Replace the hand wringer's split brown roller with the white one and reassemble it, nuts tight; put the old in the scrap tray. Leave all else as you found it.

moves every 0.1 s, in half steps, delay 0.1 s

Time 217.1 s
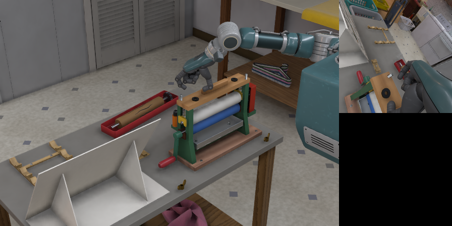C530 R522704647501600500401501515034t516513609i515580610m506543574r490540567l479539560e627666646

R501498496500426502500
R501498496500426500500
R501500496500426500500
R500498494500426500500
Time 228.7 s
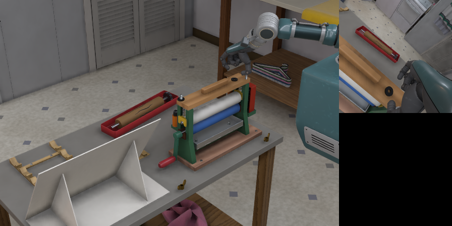C530 R560705681502600500425501566030t516515608i516577609m506543574r490540566l479539560e658659645

R500536500t500504499i500497499e501510498
R500532498t501505500i501495500
R500522498i501495500
R499510496t501503500i501495500
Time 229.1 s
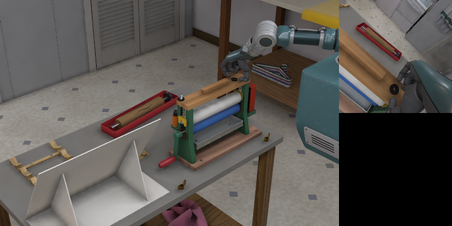C530 R560712681502600500425501566022t516521607i517572608m506543574r490540566l479539560e658661645

Ri500495500
Rt500502500i500495500
Rt500503500i500495500
Rt500504500i500495500
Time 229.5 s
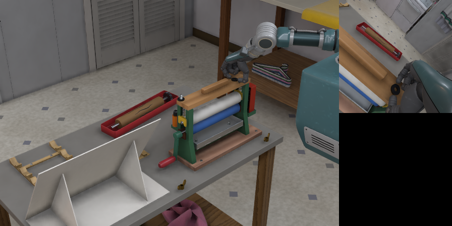C530 R560713681502600501425501566016t517524607i517566608m506543574r490540566l479539560e658661645

Rt500504500i500495501
Rt501504500i501495501
Rt501504499i501495500
Rt500499499i500499499
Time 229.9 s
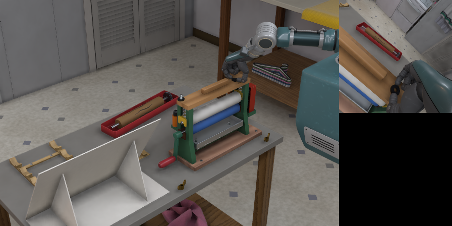C530 R560712681501600501425501566009t518528607i518561608m506543574r490540566l479539560e658661645

Rt499502498i500497498m500500499r500500499l500500499
Rt500503499m500500497r500500497l501500497
Rt500504499i501496499
Rm500500497r500500497
